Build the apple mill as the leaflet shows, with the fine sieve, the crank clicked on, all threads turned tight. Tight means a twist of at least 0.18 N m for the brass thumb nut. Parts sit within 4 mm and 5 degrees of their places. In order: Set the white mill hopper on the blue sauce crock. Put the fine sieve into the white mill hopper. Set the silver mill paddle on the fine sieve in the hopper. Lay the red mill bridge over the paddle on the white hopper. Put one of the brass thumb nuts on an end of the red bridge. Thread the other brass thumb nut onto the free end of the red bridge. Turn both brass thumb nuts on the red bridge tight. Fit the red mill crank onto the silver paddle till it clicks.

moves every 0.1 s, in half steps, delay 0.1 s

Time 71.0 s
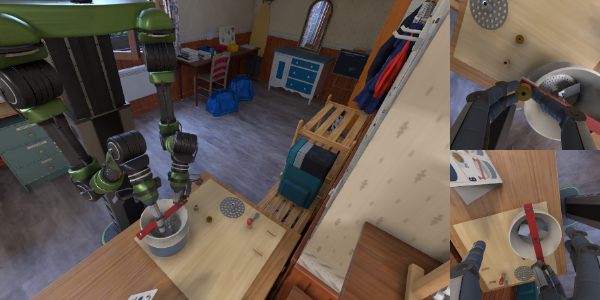C538 R453646352497600504434495575126t500425646i512574647m488574647e392655387 L472668385504600506474507404016t500517644i512484645m488484645e446657466

Rt500512500i500488500m500488500 Lt500494498i500506498m500506498
Rm500488500 Lt500501500i500499500m500499500
Rt500510499i500489499m500489499 Lt500502500i500498500m500498500
Rt500510499i500489499m500489499 L498496502t500503500i500497500m500497500
Rt500511500i500489500m500489500 L500480502m500497500
Rt500512500i500488500m500488500 L506462503500498500500i500498500
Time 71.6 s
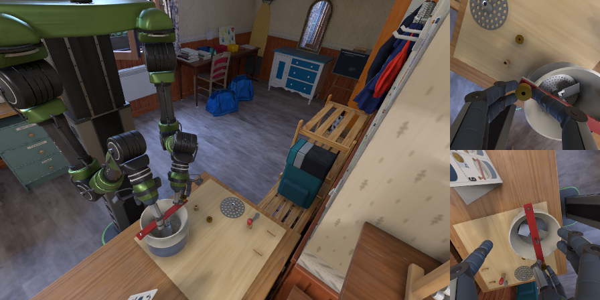C538 R453646352497600504434495575098t500441646i512556646m488556646e392655387 L472668385504600506474507404022t500520644i512480646m488481646e446657466

Rt500512500i500487500m500487500 L532456503498486500500
R500498502t500511500i500488500m500488500 L566464505498470500500t500502500i500498500m500498500
R514500513500496500500t500511500i500488500m500488500 L604490507500456502500t500503501i500497501m500497501
R534500528500490500500t500512500i500488500m500488500 L628516509500448502500t500503501
R564502551500480500500t500512500i500488500m500488500 L646536510500444502500t500503501
